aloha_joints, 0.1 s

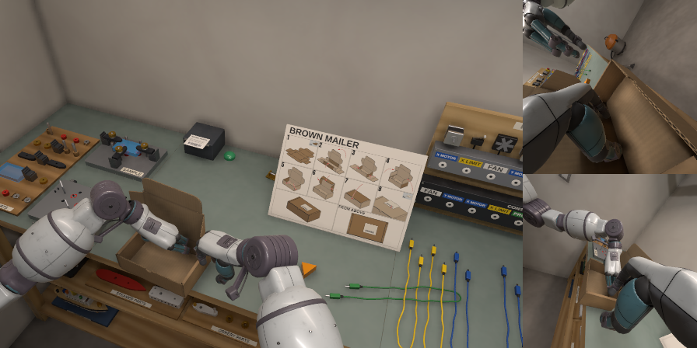R joints 72 49 -45 104 92 -61 -31, 707 -135 144, 8 22 -97, 34 91 23, 24, tips 21 27 153, 22 89 155, 8 54 93. L joints 61 20 -29 92 57 -76 -68, 801 45 34, 44 -1 -90, 4 100 1, 39, tips 22 -17 153, 21 -99 155, 9 -54 93. Torso joints 472. Base. Camera 195 -451 1009, 69 26 -68, 38 -92 3
[1.064, 0.342, -0.501, 1.604, 0.993, -1.335, -1.191, 0.33, 0.022, -0.017, 0.153, 0.021, -0.099, 0.155, 0.009, -0.054, 0.093, 1.264, 0.855, -0.790, 1.819, 1.598, -1.071, -0.541, 0.20, 0.021, 0.027, 0.153, 0.022, 0.089, 0.155, 0.008, 0.054, 0.093, 0.472, 0.000, 0.000, 0.000]

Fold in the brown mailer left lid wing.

[1.103, 0.322, -0.503, 1.526, 0.991, -1.317, -1.214, 0.33, 0.022, -0.017, 0.153, 0.021, -0.099, 0.155, 0.009, -0.054, 0.093, 1.262, 0.856, -0.790, 1.820, 1.599, -1.070, -0.541, 0.21, 0.021, 0.028, 0.153, 0.022, 0.089, 0.155, 0.008, 0.054, 0.093, 0.472, 0.000, 0.000, 0.000]
